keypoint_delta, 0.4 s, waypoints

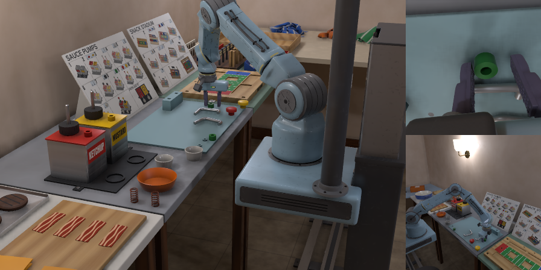R 14 669 1963, 0 100 -1, 98 0 -19, 39. Base. Camera 688, 0 38 93, 100 1 0

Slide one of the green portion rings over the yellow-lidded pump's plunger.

R501504500500501500500501500 B500500500
